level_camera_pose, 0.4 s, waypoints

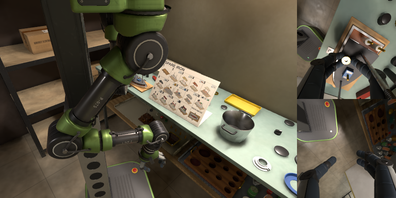R 63 773 515, 29 95 10, 89 -31 33, 49, tips 0 -34 146, 12 32 147, -12 32 147. L -91 720 1284, 0 100 -1, 39 0 92, 14, tips 0 17 144, 12 -14 146, -12 -13 147. Base. Camera 775, 3 59 81, 100 -4 0
R516693379529595510589469533049t500500500i500500500m500500500 L477680571500600499539500592014t500500500i500500500m500500500 B500500500

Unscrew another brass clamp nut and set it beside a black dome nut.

R516693379529595510589469533050 L478680571500600500587500550017t500502500i500497500m500500499
